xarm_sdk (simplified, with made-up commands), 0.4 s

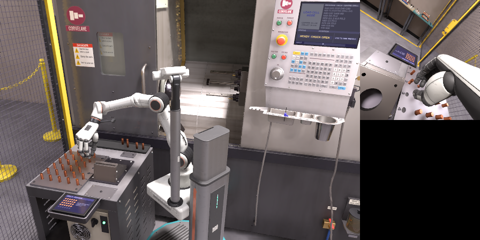R 459 400 987, -3 9 -100, -39 91 9, 17, tips 21 48 176, 34 85 178, 9 86 178, -14 58 88, -31 56 80. Base. Camera -1005 972 1863, 68 -61 -40, -66 -75 1
arm.set_servo_cartesian([458.7, 399.8, 986.9, 174.6, 0.6, -156.8])
arm.set_gripper_position(103)
arm.move_thumb(21.1, 47.8, 176.2)
arm.move_index(33.9, 85.4, 178.2)
arm.move_middle(9.1, 85.8, 177.8)
arm.move_ring(-13.9, 58.4, 88.3)
arm.move_little(-30.7, 56.0, 80.4)
base.move(0.0, 0.0, 0.0)

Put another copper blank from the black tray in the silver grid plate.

arm.set_servo_cartesian([480.3, 301.9, 1001.1, 175.0, 0.1, -165.8])
arm.set_gripper_position(109)
arm.move_thumb(21.3, 47.6, 176.2)
arm.move_index(33.9, 86.5, 178.3)
arm.move_middle(9.3, 86.0, 178.0)
arm.move_ring(-13.8, 57.5, 92.2)
arm.move_little(-30.5, 56.2, 84.0)
